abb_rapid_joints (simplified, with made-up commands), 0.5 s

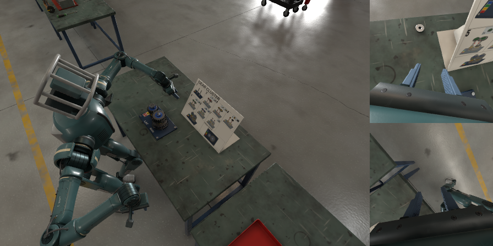R joints 137 88 -117 116 -80 107 106, 335 -418 243, 0 0 -100, -98 -22 0, 47. L joints 94 76 -101 109 -114 63 50, 505 400 129, 48 9 -87, 18 -98 0, 53. Torso joints 330. Base. Camera 537 -678 1213, 1 60 -80, 100 -3 -1
T_ROB_R: MoveAbsJ [136.9,88.0,-117.1,115.9,-79.8,107.3,106.4], v10, fine, tool0;
T_ROB_R: g_MoveTo 47.1;
T_ROB_L: MoveAbsJ [93.8,76.1,-101.0,108.9,-114.1,62.5,50.4], v10, fine, tool0;
T_ROB_L: g_MoveTo 52.7;
Set_torso [330.4];
Set_base [0.0,0.0,0.0];

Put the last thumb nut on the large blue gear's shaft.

T_ROB_L: MoveAbsJ [88.6,67.7,-99.9,82.8,-104.8,53.0,32.3], v300, fine, tool0;
Set_base [0.1,-0.1,0.0];
